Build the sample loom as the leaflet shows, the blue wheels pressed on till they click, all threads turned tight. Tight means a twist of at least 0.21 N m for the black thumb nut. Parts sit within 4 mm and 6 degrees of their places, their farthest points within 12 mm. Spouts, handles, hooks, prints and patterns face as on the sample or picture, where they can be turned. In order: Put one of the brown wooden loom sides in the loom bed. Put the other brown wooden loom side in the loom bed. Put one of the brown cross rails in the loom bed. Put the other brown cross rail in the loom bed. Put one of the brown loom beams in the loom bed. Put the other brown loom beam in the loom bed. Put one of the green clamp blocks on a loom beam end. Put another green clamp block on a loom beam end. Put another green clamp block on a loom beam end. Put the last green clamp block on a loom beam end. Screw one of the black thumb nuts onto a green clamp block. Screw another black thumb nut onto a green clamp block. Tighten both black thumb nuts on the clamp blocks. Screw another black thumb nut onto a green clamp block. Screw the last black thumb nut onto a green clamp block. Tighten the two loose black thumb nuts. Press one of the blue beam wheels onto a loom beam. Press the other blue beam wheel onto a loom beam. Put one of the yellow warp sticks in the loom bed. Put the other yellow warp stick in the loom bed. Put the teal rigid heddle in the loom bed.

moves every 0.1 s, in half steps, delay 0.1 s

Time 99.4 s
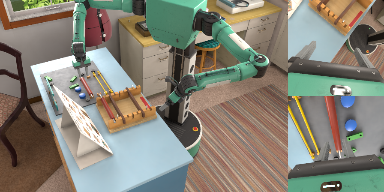C541 R392793647500600500411500454038e392696730 L527761541457585530557499582110e638707553

R502546501
R500554500e494510467
R501558503499502502500
R501554503
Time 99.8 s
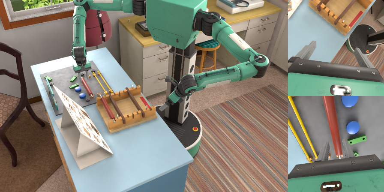C541 R392802647500600500411500454038e391698726 L527761541457585530557499582110e638707553

R503542503500500500500
R502528501
R502514501
hold
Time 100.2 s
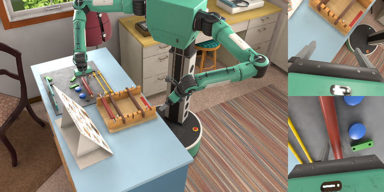C541 R392812647499600500411499455038e391701722 L527761541457585530557499582110e638707553

hold
R502498501500500500462
hold
hold
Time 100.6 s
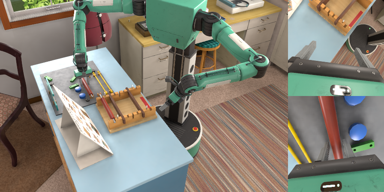C541 R392813647499600500411499455034e391702722 L527761541457585530557499582110e638707553

hold
R501496503
R502482501
R504462500
R512432497
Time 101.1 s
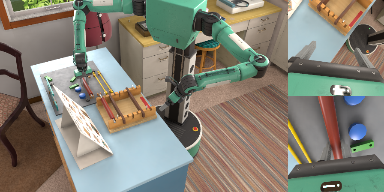C541 R392812647499600500411500455027e391701722 L527761541457585530557499582110e638707553

R523408492
R540402482e501472509
R559410473e497472492
R573426466e497478472
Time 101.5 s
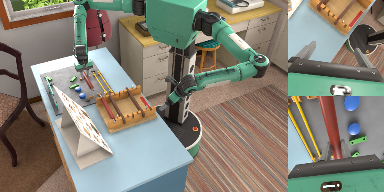C541 R397795645499600500411499455027e391696727 L527761541457585530557499582110e638707553

R584440462500502500500e495482456
R592452459
R595462460
R598472459
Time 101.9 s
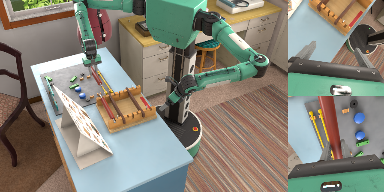C541 R414781636499600500410499456027e390692720 L527761541457585530557499582110e638707553

R601478456e501490407
R602484455501502498500e506492400
R602488455e513498394
R599492457e519502395
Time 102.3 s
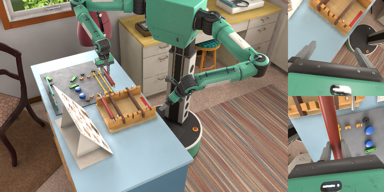C541 R435776626499600500410499456027e390690701 L527761541457585530557499582110e638706553

R600490456
R601498458
R601502458498502499500
R600506456e546512392
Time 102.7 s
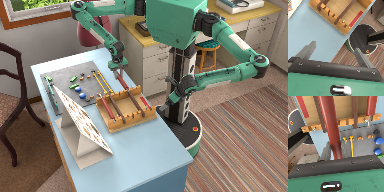C541 R457776616499600500410499457027e395691678 L527761541457585530557499582110e638707553

R599514457
R596526459
R587542463
R566554474
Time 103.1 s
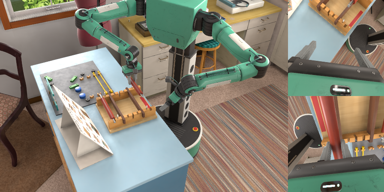C541 R479779606499600500409499458027e406695656 L527761541457585530557499582110e638707553

R542562483e538544457
R519550495498502499500e523530477
R504532502
R499514502
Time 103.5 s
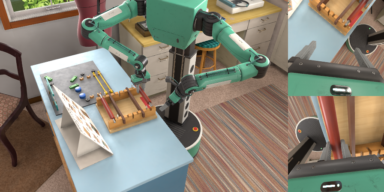C541 R489792602499600500409499458027e415704645 L527761541457585530557499582110e638707553

hold
hold
hold
R498498504
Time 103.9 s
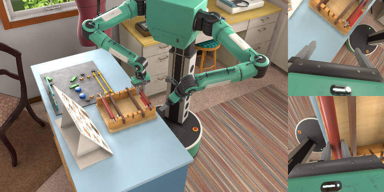C541 R489794602499600499409499458027e415705645 L527761541457585530557499582110e638707553

hold
R496498505
R496498505
hold
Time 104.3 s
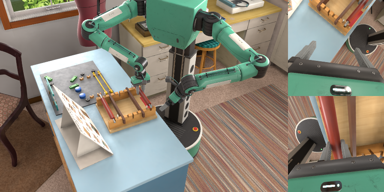C541 R489794602499600499409499458027e415705646 L527761541457585530557499582110e638707553

hold
R499504502502500501500
R499508502
R500510504
R500510504
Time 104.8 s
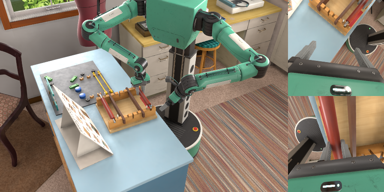C541 R489795602499600501409499458027e415706645 L527761541457585530557499582110e638707553

R499512502
R499512502
R499512502
R501512503
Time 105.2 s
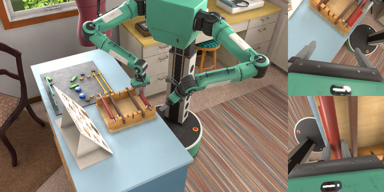C541 R489798602499600501409499458027e415708645 L527761541457585530557499582110e638707553

R500514504500500500500
R500512504
hold
R498498504
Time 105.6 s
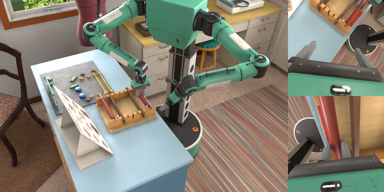C541 R489801602499600500409499458027e416710645 L527761541457585530557499582110e638707553

hold
hold
R499500502502500501511
hold
hold
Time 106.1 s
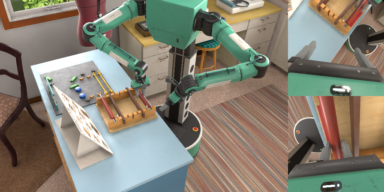C541 R489801602499600501409499458038e416710645 L527761541457585530557499582110e638707553

hold
R500496504
R498482504
R494462504
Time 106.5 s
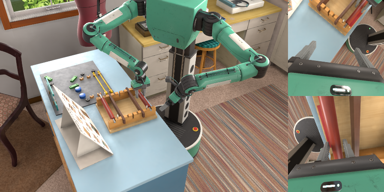C541 R489801602499600501409499458038e416710645 L527761541457585530557499582110e638707553

R476440511500498500500e473456521
R455428520e462446538
R429438528498496499500e449452563
R411458536e444462580
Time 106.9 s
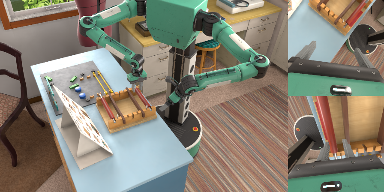C541 R482788604499600501410499457038e411702650 L527761541457585530557499582110e638707553

R398480539500496500500
R396492540500494500538
R398502539500494500500
R398510539502494501500e465490587
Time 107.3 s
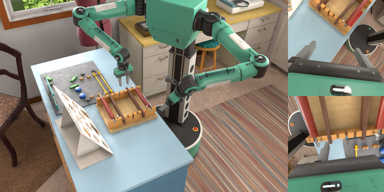C541 R460784612499600500412499453048e399695669 L527761541457585530557499582110e638707553

R398516539502494501500e473494584
R399518537499496502500e476500586
R398520539499496502500e481500581
R398520539500494500500e487500577
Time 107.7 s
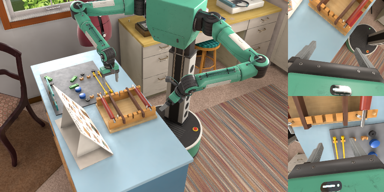C541 R438788621499600501413499450076e392695689 L527761541457585530557499582110e638707553

R399520537500494500500e490504574
R401520538e494504565
R401520538499496502500e498506556
R399518537499494502500e499502554
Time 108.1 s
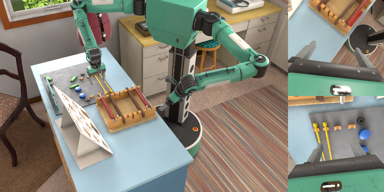C541 R416792629499600501415500447076e390695705 L527761541457585530557499582110e638707553

R399520537500494500500e501506544
R399520537500496500500e501506538
R401520538499496502500e502504531
R402518536499496502500
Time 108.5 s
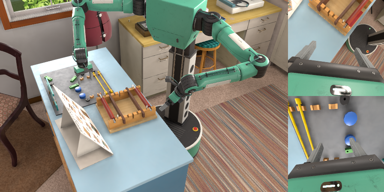C541 R394797637500600501418500443076e390696716 L527761541457585530557499582110e638707553

R412516534500496500500
R425516529500496500500
R447510521499496502500
R468504513
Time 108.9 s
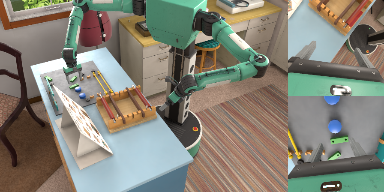C541 R375801644500600501419500441076e391698722 L527761541457585530557499582110e638707553

R486500507
hold
hold
hold
hold
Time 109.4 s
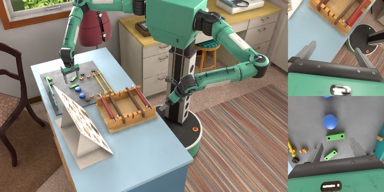C541 R372801645499600500420500440076e391698722 L527761541457585530557499582110e638707553

hold
R505498498
R507498499
hold
hold
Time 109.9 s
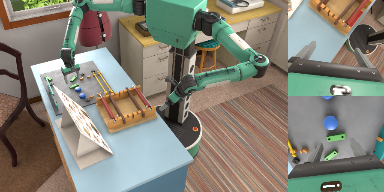C541 R373802644499600501420500440076e391698722 L527761541457585530557499582110e638707553

R501510503
R501526503
R502542501e498514473
R502548501e498516469
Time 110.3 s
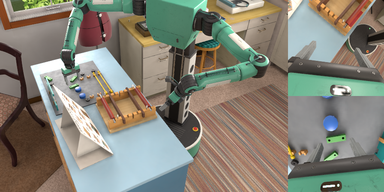C541 R373805645499600500420500440076e391699721 L527761541457585530557499582110e638707553

R502538501e498514473
R502526501
R502512501
R502504501
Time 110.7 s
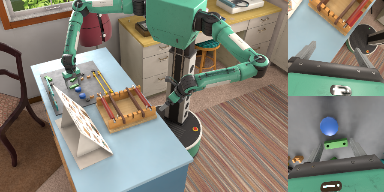C541 R373814644499600501420500440076e390702717 L527761541457585530557499582110e638707553

hold
hold
R502498501500500500460
R501498503500500500460
R501498503500500500460
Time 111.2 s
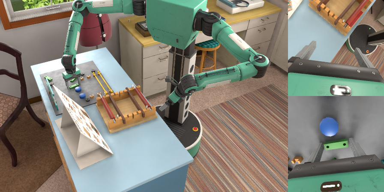C541 R373814644499600501420500440064e390702716 L527761541457585530557499582110e638707553

R502498501500500500490
R502494501500500500490
R503480499500500500490
R507464494
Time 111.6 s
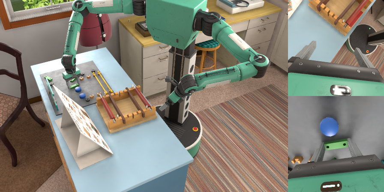C541 R373814644499600501420500440063e390702717 L527761541457585530557499582110e638707553

R523442477500502500500
R538430457
R550432439500504500500
R560446426500504500500e498480445
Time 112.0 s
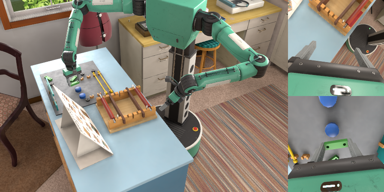C541 R377803639499600500419500441063e390699717 L527761541457585530557499582110e638707553

R567460420500504500500e499482432
R568466418500506500500e502486425
R570474419e506496420
R570474417500504500500e510498415
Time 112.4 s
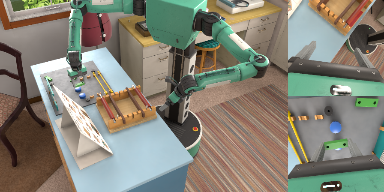C541 R390794622499600500417499444063e390695705 L527761541457585530557499582110e638707553

R570480417500506500500e514500412
R569482414498506499500e519498410
R569484416498504499500e524500408
R569484416498504499500e529502408
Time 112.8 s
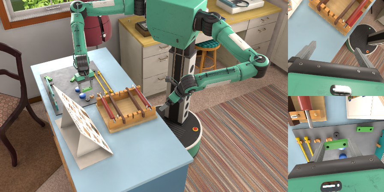C541 R405789603499600500415499447063e393694686 L527761541457585530557499582110e638707553

R570486417500506500500e534504406
R570484417500506500500
R569484416498504499500
R569484416498504499500
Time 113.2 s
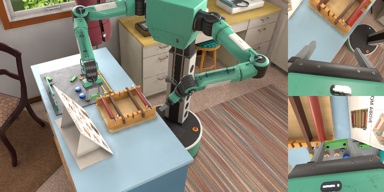C541 R420786585499600501413500451063e400694667 L527761541457585530557499582110e638707553

R569486416500506500500e556508411
R569488416500506500500e562508411
R569492416497504501500e566508417
R568494418497504501500
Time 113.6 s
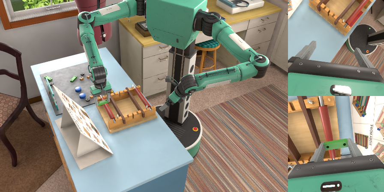C541 R435784566500600501411500454063e411696649 L527761541457585530557499582110e638707553

R562498426500504500500
R552506440500504500500
R534510460
R517512481498502499500
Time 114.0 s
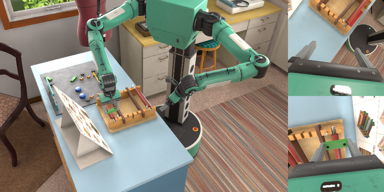C541 R449784549499600501410500457063e425699634 L527761541457585530557499582110e638707553

R504508495
R499502502
hold
hold
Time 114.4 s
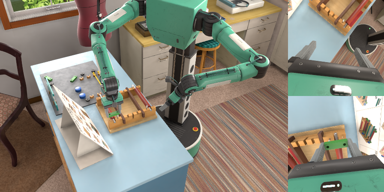C541 R451786546500600500409500458063e429702632 L527761541457585530557499582110e638707553

hold
hold
R498498506
hold
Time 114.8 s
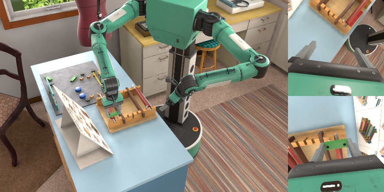C541 R451786546500600500409500458063e429702632 L527761541457585530557499582110e638707553

R498498506
hold
hold
hold
R499502502499500502500
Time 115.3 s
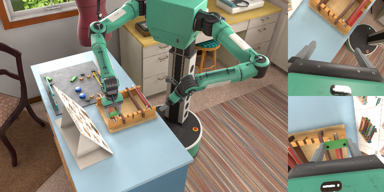C541 R451786546500600500409500458063e428702632 L527761541457585530557499582110e638707553

R499508502
R499510502
R498508504
R500508504e510502491
